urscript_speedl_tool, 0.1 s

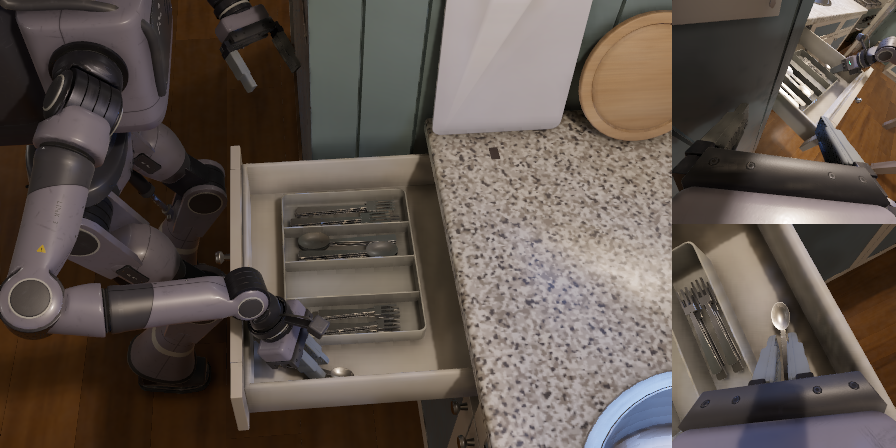R -23 1152 569, 48 87 -12, -22 -1 -97, 15. L -110 988 1076, 52 51 -69, -74 -14 -66, 94. Camera 1935, 1 80 60, 100 -1 0

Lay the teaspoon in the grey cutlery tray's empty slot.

speedl(in_tool([0.105, -0.065, -0.143, 0.07, 0.20, -0.04]), a=5) # right
rq_move(255) # right
speedl(in_tool([0.000, 0.000, 0.000, 0.00, 0.00, 0.00]), a=5) # left
rq_move(0) # left
